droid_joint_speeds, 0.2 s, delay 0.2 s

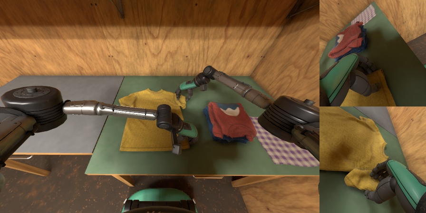R joints 76 28 -74 49 104 -61 -60, 640 -149 823, 0 1 -100, 36 93 1, 39, tips 15 20 124, 21 74 126, 4 74 126, -13 74 121, -27 76 109. L joints 84 22 -102 109 65 -42 13, 351 -119 819, -1 0 -100, -16 99 1, 35, tips 15 -22 125, 21 -72 125, 4 -72 125, -12 -73 121, -28 -74 110. Torso joints 242. Base. Head 0 40. Camera 139 0 1293, 68 0 -74, 0 -100 0

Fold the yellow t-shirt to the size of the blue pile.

[-0.02, -0.04, 0.01, -0.08, 0.00, 0.00, -0.05, 0.59, 0.000, 0.000, 0.000, 0.000, 0.000, 0.000, 0.000, 0.000, 0.000, 0.000, 0.000, 0.000, 0.000, 0.000, 0.000, -0.03, -0.01, -0.01, -0.04, -0.01, 0.02, -0.02, 0.64, 0.000, 0.000, 0.000, 0.000, 0.000, 0.000, 0.000, 0.000, 0.000, 0.000, 0.000, 0.000, 0.000, 0.000, 0.000, 0.000, 0.000, 0.000, 0.00, 0.00, 0.00]
